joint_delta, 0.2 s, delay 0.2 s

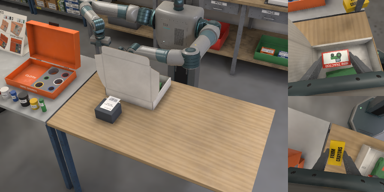R joints 124 79 -115 134 -79 92 -136, 399 -404 916, 0 1 -100, -17 99 1, 49. L joints 98 6 -96 100 -84 59 3, 509 -198 898, -1 -42 -91, -100 1 1, 88. Torso joints 592. Base. Camera 1899 699 2183, -66 -35 -66, -45 89 -3

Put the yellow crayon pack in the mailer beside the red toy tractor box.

R500500500499501501499490 L493485496482492494499491 B500500500
